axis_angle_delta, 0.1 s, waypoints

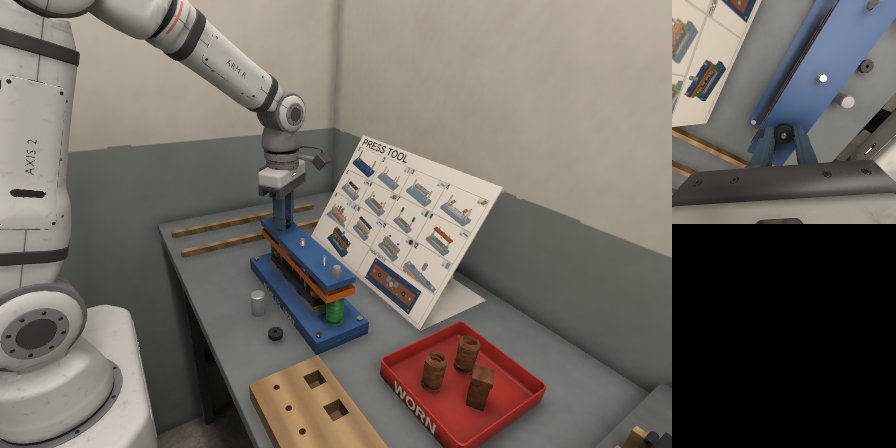R 480 129 141, 1 0 -100, -79 -61 -1, 25. Base. Camera 187 -529 490, 48 76 -44, 85 -52 4

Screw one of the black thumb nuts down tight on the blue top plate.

position: 0.1 -0.1 0.1; rotation: 0.01 0.00 -1.00 38.4; gripper: 0.0
base: 0.0 0.0 0.0
